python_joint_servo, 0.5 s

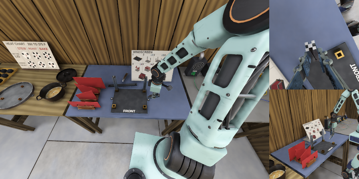R joints 12 26 31 131 -43 28 -30, 405 79 116, 11 -6 -99, -99 10 -11, 23. Torso joints 400. Head 11 54. Camera -8 149 726, 58 11 -81, 19 -98 0
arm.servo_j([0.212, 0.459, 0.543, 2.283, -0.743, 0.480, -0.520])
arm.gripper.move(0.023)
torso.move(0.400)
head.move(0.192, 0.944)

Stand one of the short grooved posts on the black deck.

arm.servo_j([-0.176, 0.504, 0.508, 2.188, -0.833, 0.896, -0.274])
arm.gripper.move(0.000)
